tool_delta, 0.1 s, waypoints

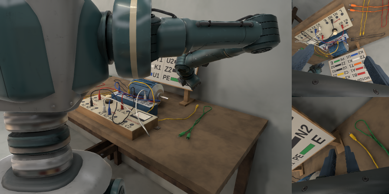R 214 310 928, 33 66 67, 54 46 -71, 20. L -402 55 866, 43 85 30, -15 -26 95, 110. Base. Camera 456, 0 37 93, 100 0 0

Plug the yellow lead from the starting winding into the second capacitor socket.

R492532537501502457500 L500500500 B500500500
